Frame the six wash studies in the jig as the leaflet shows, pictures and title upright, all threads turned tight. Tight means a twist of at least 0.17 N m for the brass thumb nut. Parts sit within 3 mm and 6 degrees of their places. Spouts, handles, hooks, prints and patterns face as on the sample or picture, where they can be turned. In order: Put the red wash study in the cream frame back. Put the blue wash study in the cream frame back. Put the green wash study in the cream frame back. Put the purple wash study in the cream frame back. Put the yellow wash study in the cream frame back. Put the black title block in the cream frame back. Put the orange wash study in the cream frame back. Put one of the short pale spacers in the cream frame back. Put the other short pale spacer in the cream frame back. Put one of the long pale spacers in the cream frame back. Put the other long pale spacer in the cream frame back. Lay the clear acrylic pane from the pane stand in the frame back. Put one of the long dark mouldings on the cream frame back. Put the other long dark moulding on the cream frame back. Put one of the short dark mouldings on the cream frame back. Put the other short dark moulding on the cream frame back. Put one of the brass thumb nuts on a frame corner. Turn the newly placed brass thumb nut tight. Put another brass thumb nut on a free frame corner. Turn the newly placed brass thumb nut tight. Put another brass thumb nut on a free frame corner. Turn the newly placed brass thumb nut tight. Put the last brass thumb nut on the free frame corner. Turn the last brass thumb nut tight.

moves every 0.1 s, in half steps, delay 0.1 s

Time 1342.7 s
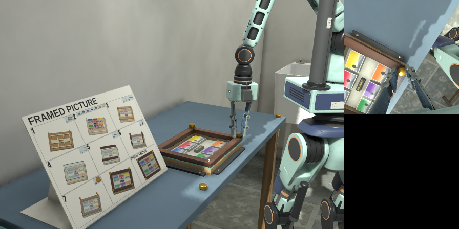C516 R564609576499600500597501525032e599458573

hold
R500502500500500500479
hold
hold
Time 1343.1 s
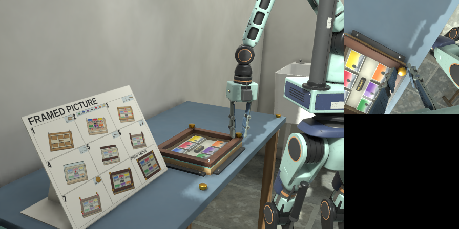C516 R565609576499600500597501525025e598458573

hold
hold
hold
hold
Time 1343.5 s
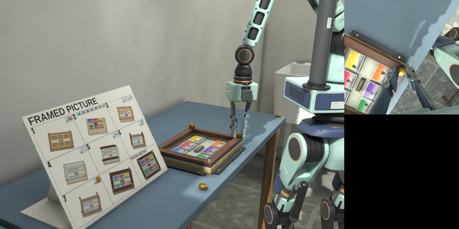C516 R565609576499600500597501525022e598458573

hold
R500500500500500500510
hold
hold
hold
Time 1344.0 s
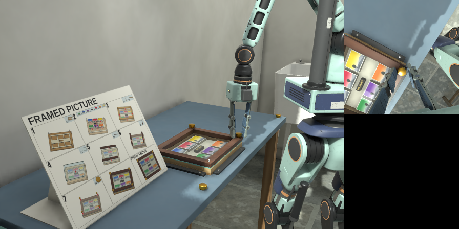C516 R565609576499600500597501525032e598458573

R500502500500500500480
hold
hold
hold
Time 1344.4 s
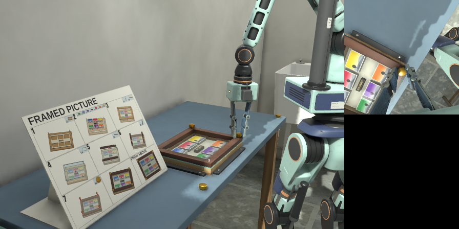C516 R565609576499600501597501525023e598458573

hold
hold
hold
hold
R500500500500500500510
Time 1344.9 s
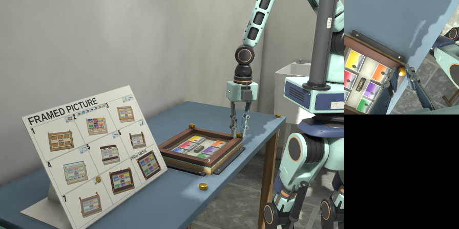C516 R565609576499600501597501525022e598458573

hold
hold
hold
R500502500500500500480
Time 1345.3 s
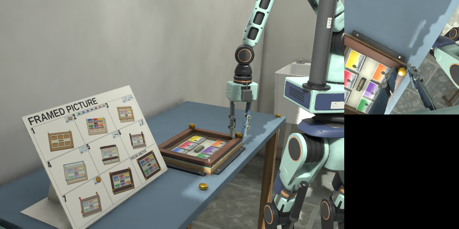C516 R565609576499600500597501525032e598458573

hold
hold
hold
hold
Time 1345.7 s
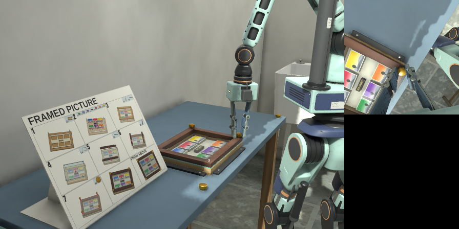C516 R565609576499600500597501525023e598458573

hold
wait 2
R500500500500500500510
hold
hold
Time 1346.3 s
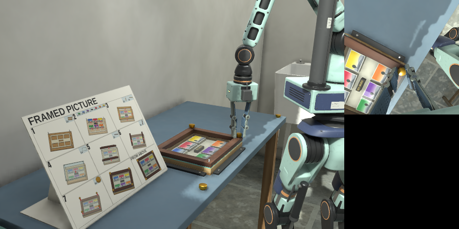C516 R565609576499600500597501525025e598458573

hold
R500502500500500500479
hold
hold
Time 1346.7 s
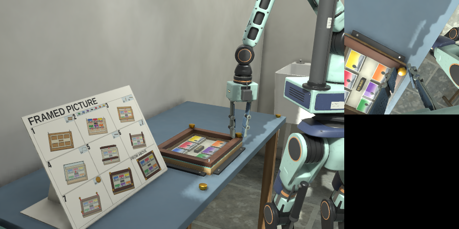C516 R565609576499600500597501525028e598458573

hold
hold
hold
hold
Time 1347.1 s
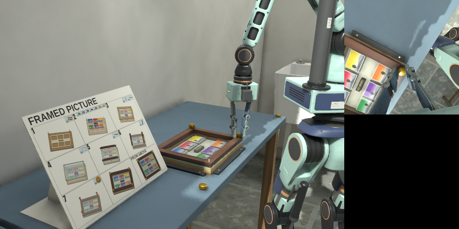C516 R565609576499600500597501525022e598458573

hold
R500500500500500500510
hold
hold
hold
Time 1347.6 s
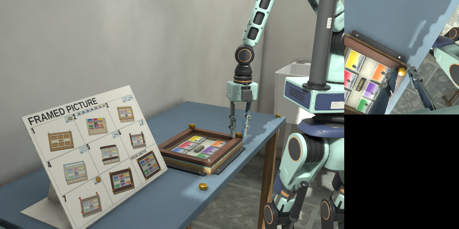C516 R565609576499600501597501525032e598458573

R500502500500500500479
hold
hold
hold
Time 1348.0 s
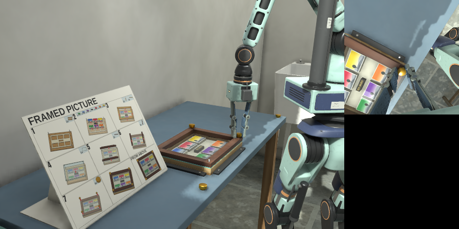C516 R565609576499600500597501525023e598458573

hold
hold
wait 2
R500500498500500500510
hold
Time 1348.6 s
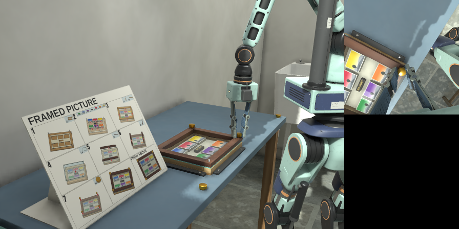C516 R565609576499600501597501525023e598458573

hold
hold
R500502502500500500479
hold
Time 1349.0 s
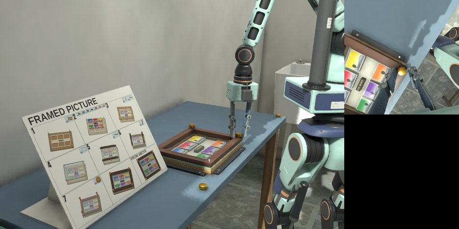C516 R565609576499600500597501525032e599458573

hold
hold
hold
hold
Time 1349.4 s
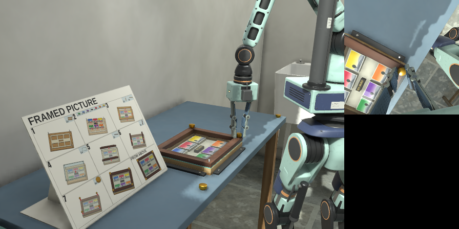C516 R565609576499600500597501525022e598458573

hold
hold
R500500500500500500510
hold
hold
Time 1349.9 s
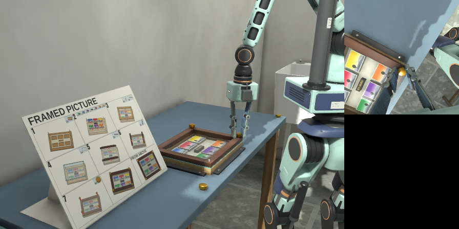C516 R565609576499600500597501525032e598458573

hold
R500502500500500500479
hold
hold
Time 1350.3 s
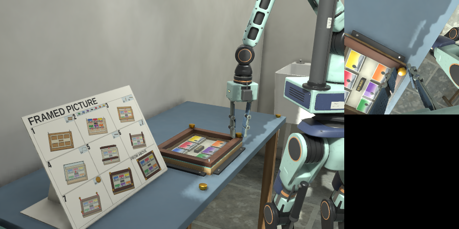C516 R565609576499600500597501525024e598458573

hold
hold
hold
hold
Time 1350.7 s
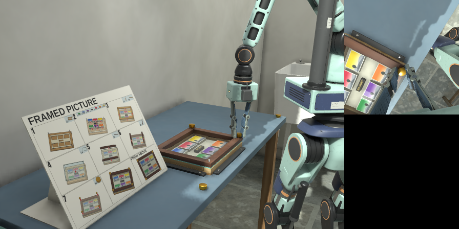C516 R565609576499600500597501525022e598458573

hold
R500500500500500500510
hold
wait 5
R500502500
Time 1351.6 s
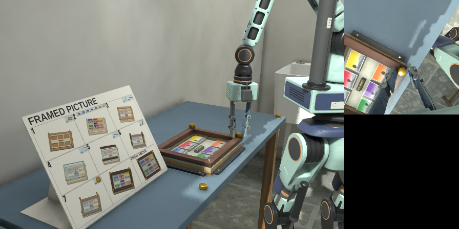C516 R565609576499600500597501525032e599458573

R500502500500500500479
hold
hold
hold
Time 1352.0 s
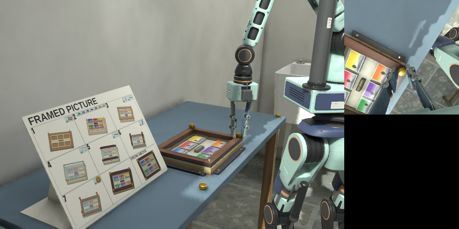C516 R565609576499600500597501525023e598458573

hold
hold
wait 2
R500500500500500500510
hold
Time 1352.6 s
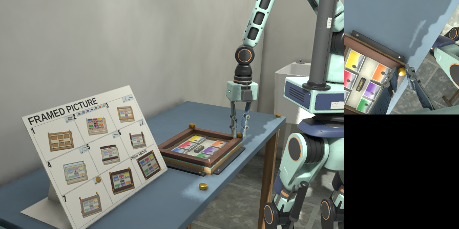C516 R565609576499600500597501525022e598458573

hold
hold
R500502500500500500479
hold
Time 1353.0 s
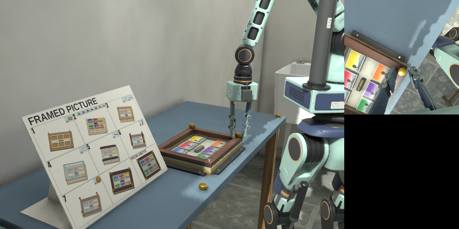C516 R565609576499600500597501525032e598458573

hold
hold
hold
hold
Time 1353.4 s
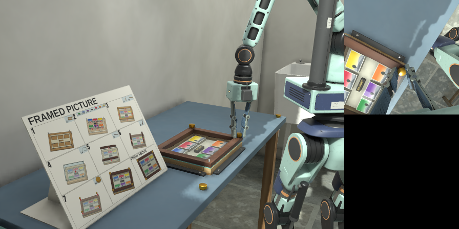C516 R565609576499600500597501525022e598458573

hold
hold
R500500498500500500510
hold
hold
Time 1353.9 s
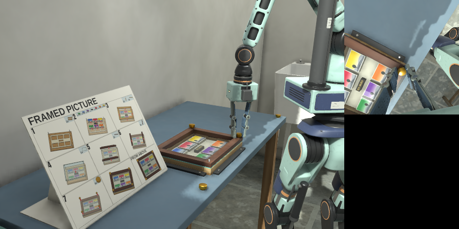C516 R564609576499600500597501525032e599458573

hold
R500502500500500500479
hold
hold
hold
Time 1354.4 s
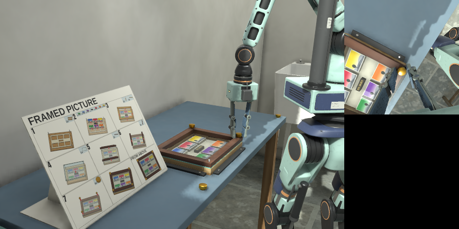C516 R565609576499600501597501525023e598458573

hold
hold
hold
hold
R500500500500500500510
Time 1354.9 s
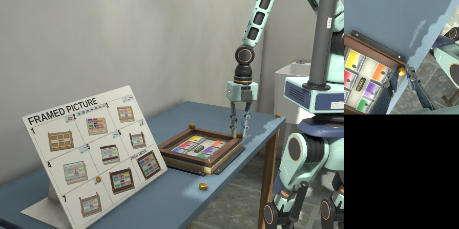C516 R565609576499600501597501525022e598458573

hold
hold
hold
R500502500500500500479
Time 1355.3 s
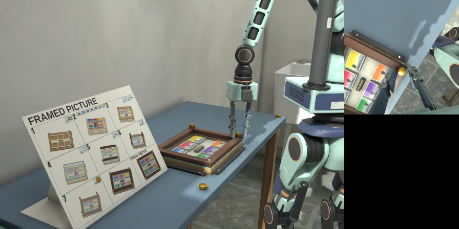C516 R565609576499600501597501525032e599458573

hold
hold
hold
hold
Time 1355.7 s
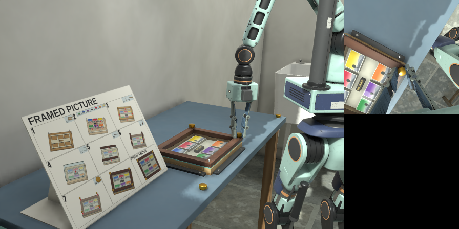C516 R565609576499600501597501525022e598458573

hold
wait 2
R500500500500500500510
hold
hold
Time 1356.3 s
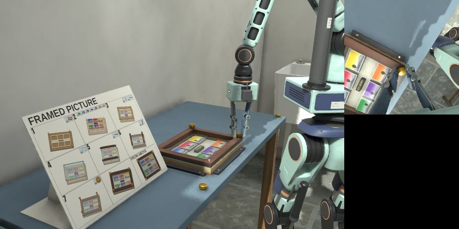C516 R565609576499600501597501525032e599458573

hold
R498502500500500500479
hold
hold
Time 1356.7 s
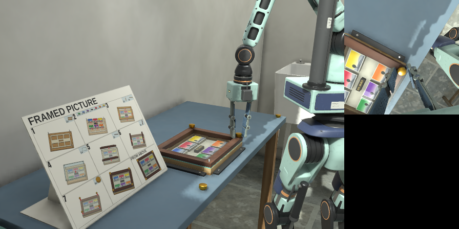C516 R565609576499600500597501525027e598458573

hold
hold
hold
hold
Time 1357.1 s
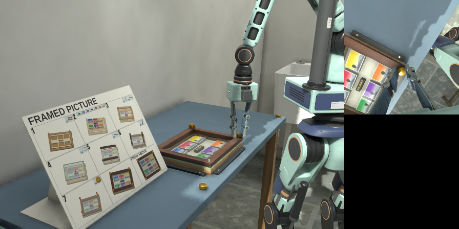C516 R565609576499600501597501525022e598458573

hold
R500500500500500500510
hold
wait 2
R502502500500500500479
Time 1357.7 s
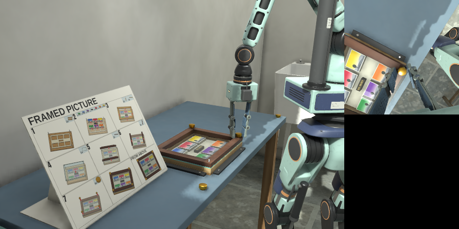C516 R564609576499600500597501525032e598458573

hold
hold
hold
hold
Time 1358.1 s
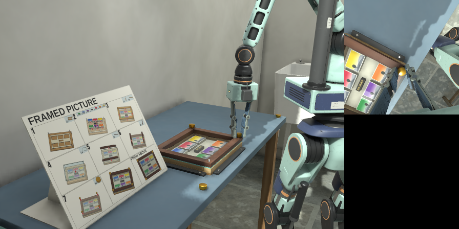C516 R565609576499600500597501525023e598458573

hold
hold
hold
R500500500500500500510
hold
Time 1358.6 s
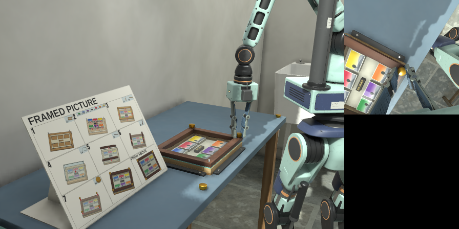C516 R565609576499600500597501525023e598458573

hold
hold
R500502500500500500479
hold
